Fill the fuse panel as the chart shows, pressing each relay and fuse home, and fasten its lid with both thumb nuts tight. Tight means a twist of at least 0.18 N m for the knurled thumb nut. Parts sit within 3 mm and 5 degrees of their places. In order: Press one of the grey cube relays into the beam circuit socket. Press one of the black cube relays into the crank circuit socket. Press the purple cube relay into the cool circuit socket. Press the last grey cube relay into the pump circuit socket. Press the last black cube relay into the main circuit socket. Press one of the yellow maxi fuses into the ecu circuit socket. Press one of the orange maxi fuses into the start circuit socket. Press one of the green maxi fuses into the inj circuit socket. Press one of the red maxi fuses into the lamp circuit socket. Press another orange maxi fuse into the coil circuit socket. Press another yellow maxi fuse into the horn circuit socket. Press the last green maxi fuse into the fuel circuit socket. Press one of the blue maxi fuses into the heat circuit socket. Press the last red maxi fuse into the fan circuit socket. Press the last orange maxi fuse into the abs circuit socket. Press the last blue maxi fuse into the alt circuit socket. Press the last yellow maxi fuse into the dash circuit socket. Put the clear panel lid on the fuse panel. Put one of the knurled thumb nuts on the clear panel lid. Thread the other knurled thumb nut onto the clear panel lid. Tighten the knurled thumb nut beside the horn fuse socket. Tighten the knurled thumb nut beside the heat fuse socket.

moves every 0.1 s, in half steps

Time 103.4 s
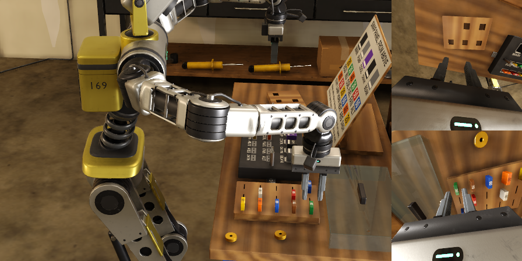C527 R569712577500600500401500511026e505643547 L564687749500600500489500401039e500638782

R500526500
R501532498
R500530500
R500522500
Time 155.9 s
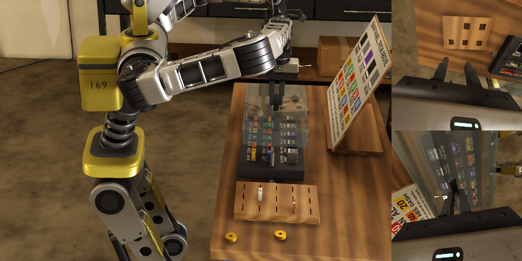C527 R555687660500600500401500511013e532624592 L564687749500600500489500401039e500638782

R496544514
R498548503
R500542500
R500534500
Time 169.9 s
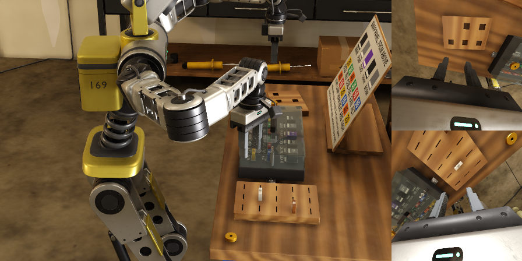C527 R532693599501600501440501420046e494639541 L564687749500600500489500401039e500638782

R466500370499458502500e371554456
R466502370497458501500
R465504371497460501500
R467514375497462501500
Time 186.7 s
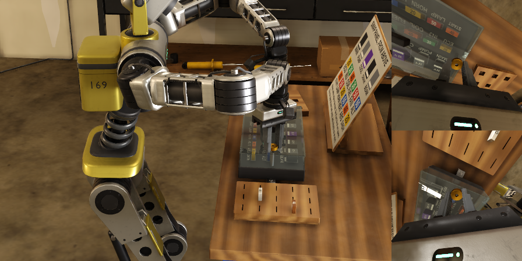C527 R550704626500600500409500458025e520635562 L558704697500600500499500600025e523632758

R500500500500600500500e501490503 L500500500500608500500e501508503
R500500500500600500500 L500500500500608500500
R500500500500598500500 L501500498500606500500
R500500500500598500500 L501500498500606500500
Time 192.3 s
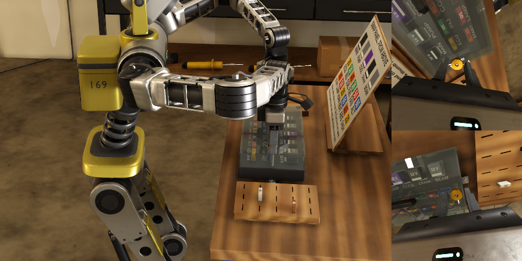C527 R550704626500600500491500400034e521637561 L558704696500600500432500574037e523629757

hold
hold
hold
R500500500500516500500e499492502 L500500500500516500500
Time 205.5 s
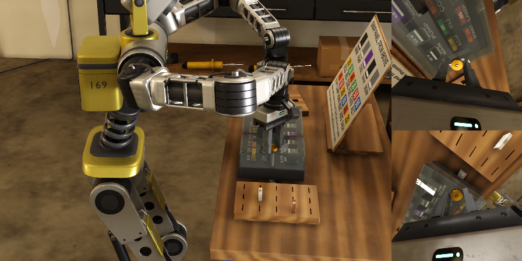C527 R550705626500600500424500435025e521636562 L558705696500600500432500574025e523631757

L500500500
hold
R498500499500514500500 L500500500500518500500
R498500499500546500500 L500500500500558500500
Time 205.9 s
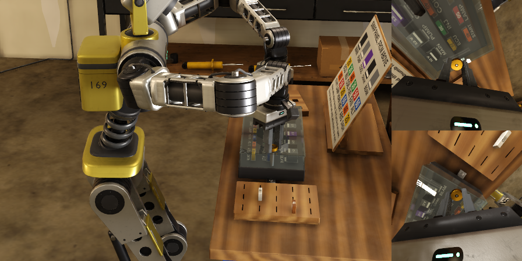C527 R550705626500600500419500441025e521636562 L558705697500600500441500580025e523631757

R500500500500574500500e499490502 L500500500500590500500
R500500500500586500500 L502500501500602500500e501506503
R500500500500590500500 L500500500500606500500
R500500500500590500500 L501500498500606500500
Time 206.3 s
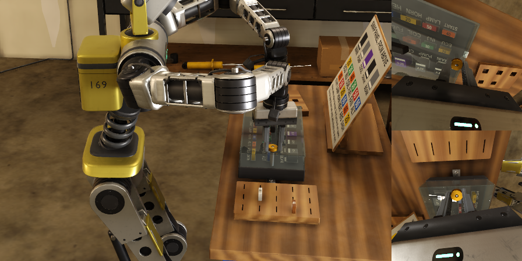C527 R550705626500600500400500501025e521634562 L558705697500600500512500599025e524633757

R500500500500588500500 L501500498500606500500
R500500500500588500500 L501500498500606500500
R500500500500588500500e499492502 L501500498500606500500e501508503
R500500500500588500500 L501500498500606500500
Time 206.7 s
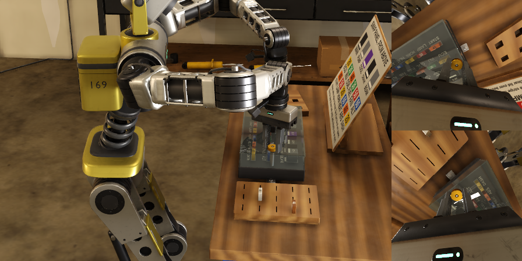C527 R550705626500600500421500561025e520633563 L558705697500600500578500562025e524635758

R500500500500588500500 L501500498500608500500
R500502500500588500500e499492502 L501500498500608500500e502506501
R500502500500588500500 L501500498500606500500
R500502500500588500500 L501500498500606500500
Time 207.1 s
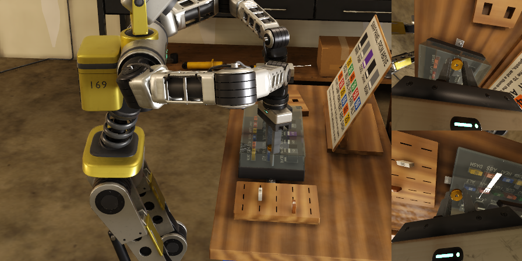C527 R550705626500600500467500594025e521632563 L558705697500600500600500498025e524637759

R500502500500588500500 L501500498500606500500
R500502500500588500500e498490503 L501500498500606500500e502502501
R500502500500590500500 L499500497500606500500
R500502500500590500500 L499500497500606500500
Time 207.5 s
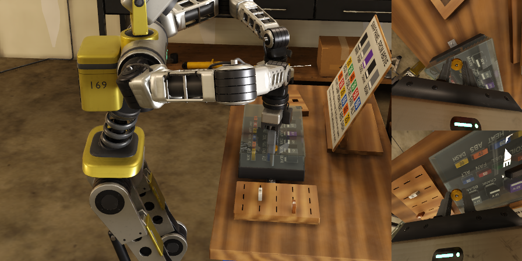C527 R550705626500600500539501592025e520630564 L558705697500600500562500422025e524638759

R500502500500588500500 L499500497500606500500
R500502500501588498500e499490504 L498500499500606500500
R500502500501588498500 L498502499500606500500
R501502498500588500500 L498502499502608501500
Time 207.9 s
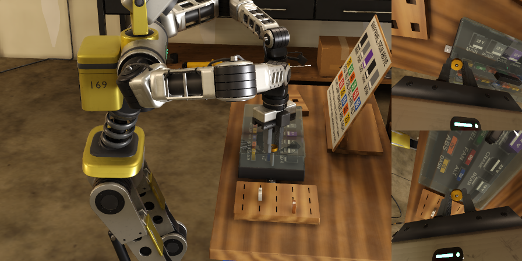C527 R550705626500600500587500550025e520629564 L558705697500600500489500401025e524640759

R501502498500588500500 L500502500502608501500e501500498
R499502497500588500500 L500502500500606500500
R498502499500574500500e498488503 L500502500500588500500
R498502499500542500500 L500502500502550501500
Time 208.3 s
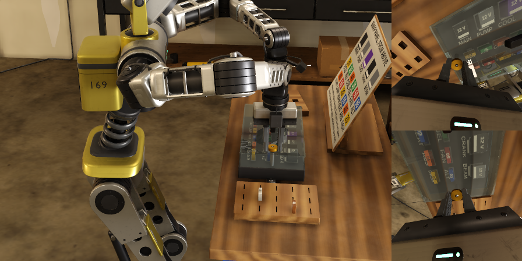C527 R550705626500600500600500499025e520627565 L558705697500600500431500427025e524641760

hold
hold
R498502499500498500512 L500500500500500500512
hold
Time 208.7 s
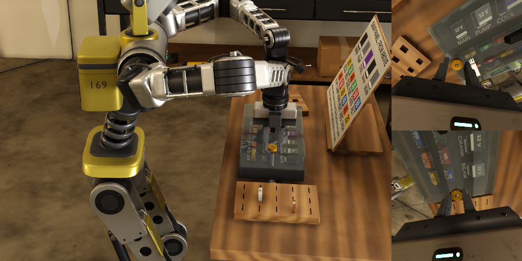C527 R550705626500600500600500492025e520626565 L558705697500600500426500433036e524641759

hold
hold
hold
R501500498501500498500 L500500500
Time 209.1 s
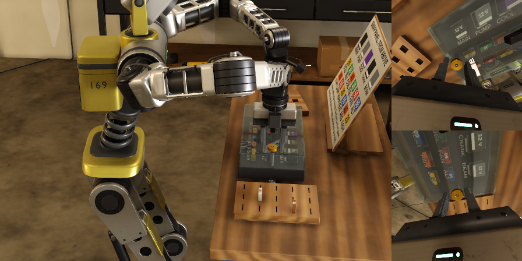C527 R550705626500600500600500493037e520627565 L558705696500600500426500433037e524641759

R502500501501498498500 L500500500500496500500
R500498500500464500500 L500500500500464500500
R500498500500422500500 L500500500500424500500
R500500500500400500500 L500500500500400500500
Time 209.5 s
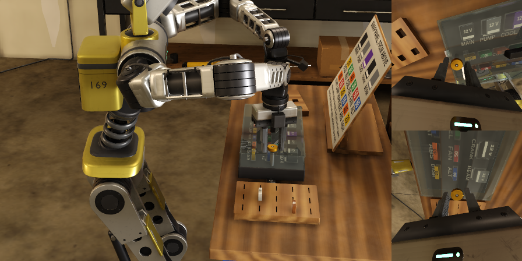C527 R550705626500600500596500529037e520628564 L558705697500600500455500410037e524641759

R500502500500396500500 L500500500500394500500e501488496
R500500500500394500500 L500500500500394500500
R500500500500394500500e499502497 L500500500500394500500
R500500500500394500500 L500500500500394500500
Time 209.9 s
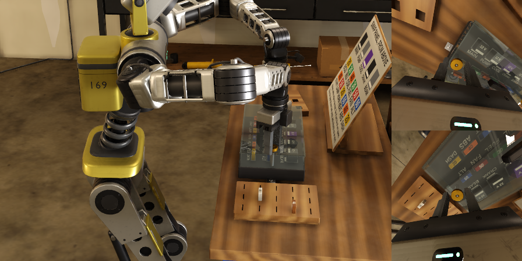C527 R550705626500600500556500583037e520630564 L558705697500600500522500403037e524639759

R502500501500394500500 L500500500500394500500
R500500500500394500500 L500500500500394500500
R500500500500394500500 L500500500500394500500
R500500500501394498500e499504497 L500500500500394500500e499488497
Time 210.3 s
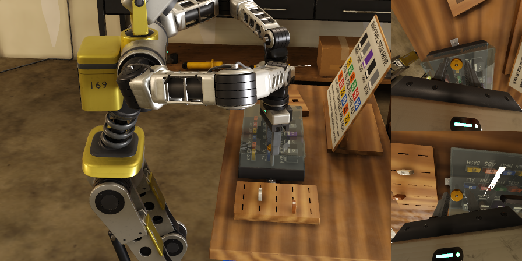C527 R550705626500600500471500596037e520632563 L558705697500600500590500455037e524638759

R501500498501394498500 L500500500500394500500
R500500500498394499500 L500500500500394500500
R500502500498394499500 L500502500500394500500
R500500500500394500500 L500500500500394500500
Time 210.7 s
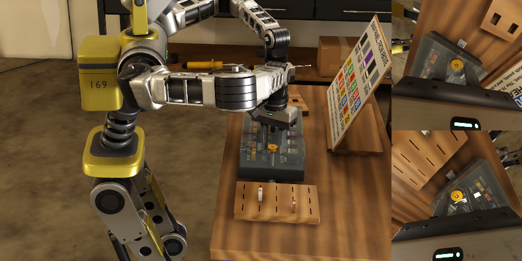C527 R550705626500600500412500547037e521634563 L558705697500600500595500532037e524637758

R500500500500394500500e498504499 L500500500500394500500e499486497
R500500500500394500500 L500500500500394500500
R500500500500394500500 L500498500501394498500
R500500500500394500500 L500500500500394500500
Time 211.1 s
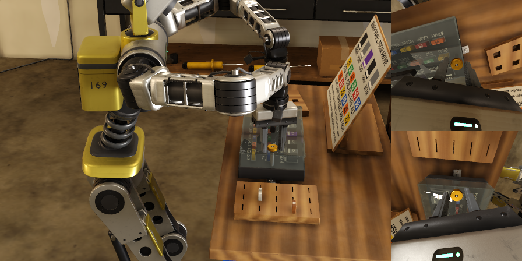C527 R550705626500600500404500471037e520635562 L558705697500600500545500589037e524634758

R500500500500396500500e500500500 L500500500500396500500
R500500500500428500500 L500500500500428500500
hold
L500500500500496500500
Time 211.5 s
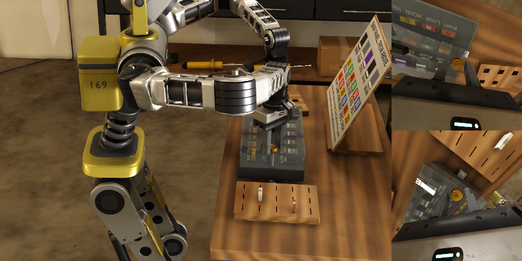C527 R550705626500600500424500435037e520635562 L558705696500600500504500600037e524633758

R500500500500500500463 L500500500500500500463
hold
hold
hold
R498500499499504502500 L500500500500504500500
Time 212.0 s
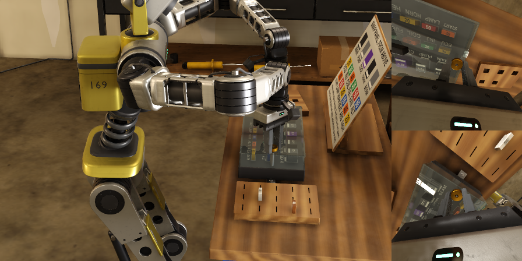C527 R550705626500600500424500435025e520636562 L558705697500600500505500600025e524633758

R498500499499536502500 L500500500500534500500
R498500499500576500500 L500500500500574500500
R498500499499600502500 L500500500500598500500e501502498
R500500500499606502500 L500500500500602500500
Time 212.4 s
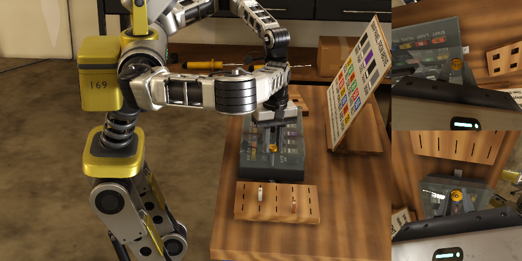C527 R550705626500600500401500486025e520635562 L558705697500600500556500583025e524634758

R500500500500608500500e499488502 L500500500500602500500
R500500500500608500500 L500500500500604500500
R500500500500606500500 L500500500500604500500
R500500500502606501500 L500500500500604500500
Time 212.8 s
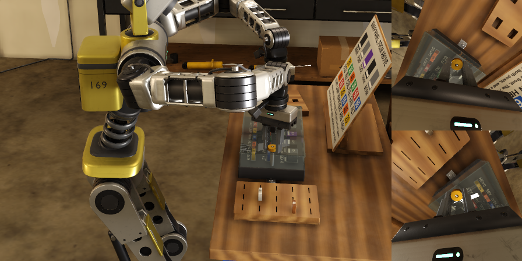C527 R550705626500600500420500560025e521634563 L558705697500600500598500521025e524636758

R500500500502608501500e499490502 L500500500500604500500
R500500500502608501500 L500500500500604500500
R500500500500608500500 L500500500500604500500
R500500500500608500500 L500500500500602500500e500502500
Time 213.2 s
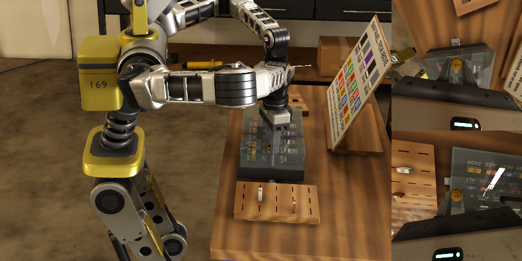C527 R550705626500600500487500599025e521632563 L558705697500600500585500447025e524638759

R500500500502606501500 L500500500500602500500
R500500500502604501500e498488503 L500500500500602500500
R500500500500590500500 L500500500500588500500
R500500500500570500500 L500500500500570500500
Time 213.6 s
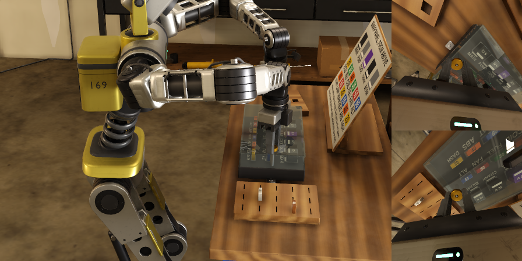C527 R550705626500600500554500584025e520630564 L558705697500600500534500406025e524639759

R501500498500558500500 L500500500500558500500
R501500498500554500500 L501500498500556500500
R501500498500556500500 L501500498500556500500
R500500500500556500500 L500500500500556500500
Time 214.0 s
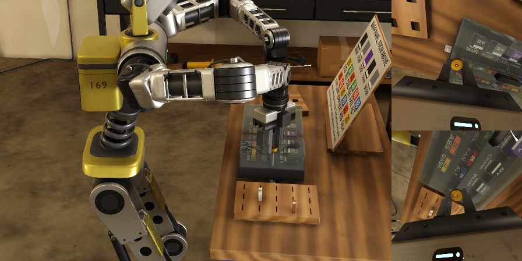C527 R550705626500600500582500557025e520630564 L558705697500600500495500400025e524640759

R500500500500540500500 L500500500500540500500e499498502
hold
L500500500500508500500
hold
R498500499500504500517 L500500500500506500517
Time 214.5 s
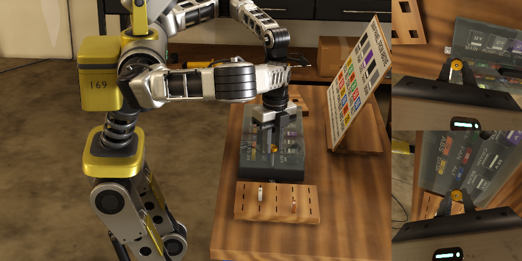C527 R550705626500600500588500548025e520629564 L558705697500600500484500401025e524640759

hold
R500500500
hold
L500500500500500500500
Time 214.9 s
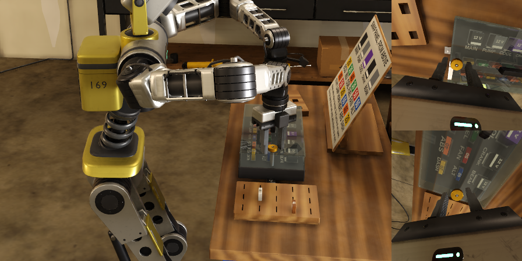C527 R550705626500600500588500547042e520629564 L558705697500600500482500402042e524640759

R500488500 L500490500
R500470500 L500474500
R499442490500498500500e481472490 L501448506
R498420477500494500500 L501426517
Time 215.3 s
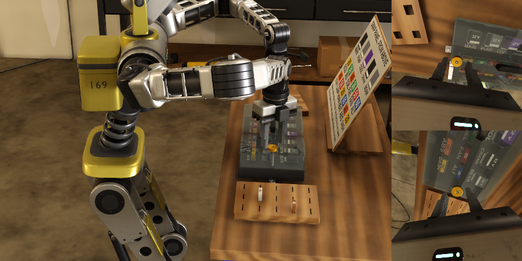C527 R550701626500600500588500547042e518626563 L558701697500600500482500402042e523638760

R496428459500474500500 L503428543
R492454442500450500500 L508446572500496500500
R492478432500434500500 L513472597
R492492428500428500500 L514490613500496500500e448504557
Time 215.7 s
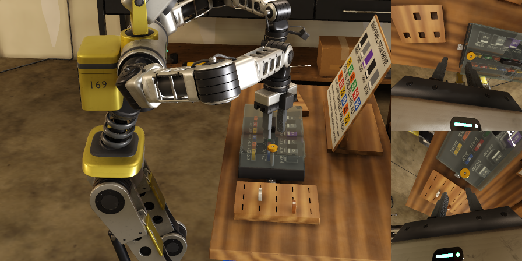C527 R549688614500600501569499572042e509626554 L560687711500600499484500401042e516635768

R492498428497428501500 L513500619502494501500e444508556
R493500426497428501500 L513500619502494501500e449512548
R493500426500426500500 L513500614500496500500e455512540
R492502428500426500500 L511502603500496500500
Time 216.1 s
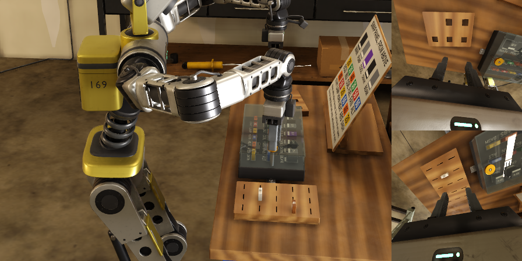C527 R547688599500600501522500598042e499632545 L563687736500600499487499401042e505637779

R492500428498428499500 L509500578
R494500429498428499500 L506500549
R495500432500432500500 L503500524
R494502436499440502500
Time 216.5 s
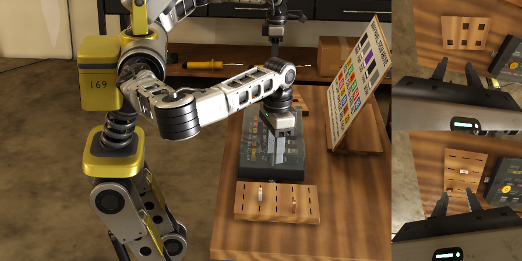C527 R546688585500600501476500597042e489638539 L564687748500600499489499401042e501638782

R495500446497458501500
R496500459498476499500 L500500500
R498500477
R498500492500498500500
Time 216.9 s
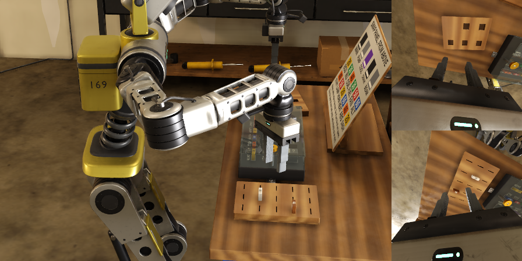C527 R545688575500600500451500587042e484642537 L564687748500600500488500401042e501638782

hold
hold
hold
hold
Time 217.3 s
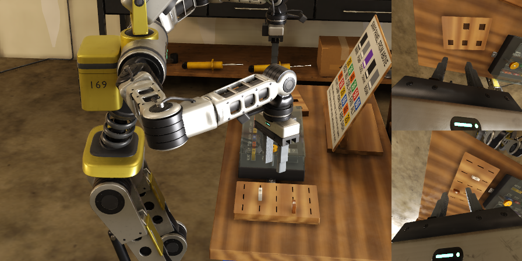C527 R545688574500600500451500587042e484642537 L564687748500600500489500401042e501638782

hold
hold
hold
hold
